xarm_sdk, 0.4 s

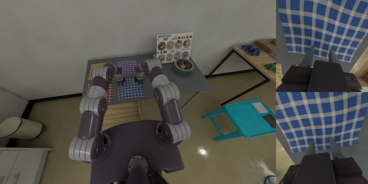R 556 -121 824, 1 1 -100, 100 0 1, 50. L 565 57 827, -1 0 -100, -100 0 1, 50. Base. Head -10 58. Camera 12 -12 1583, 52 -9 -85, -17 -99 0
right.set_servo_cartesian([555.8, -120.9, 823.9, 179.4, -0.5, 89.9])
right.set_gripper_position(451)
left.set_servo_cartesian([565.0, 56.5, 826.9, 179.6, 0.0, -90.2])
left.set_gripper_position(450)
base.move(0.0, 0.0, 0.0)
head.move(-9.9, 58.0)

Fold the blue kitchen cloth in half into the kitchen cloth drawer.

right.set_servo_cartesian([556.4, -120.9, 812.3, 179.4, -0.5, 89.9])
left.set_servo_cartesian([565.6, 56.3, 812.6, 179.6, 0.0, -90.2])
base.move(0.0, 0.1, 0.0)
